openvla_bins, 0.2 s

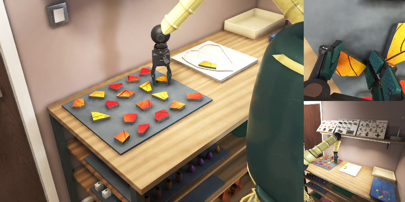R 46 -106 1621, 3 83 56, -100 5 -1, 56. Base. Camera 855, -3 -83 -56

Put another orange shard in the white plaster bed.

128 122 125 128 128 128 107 128 128 128
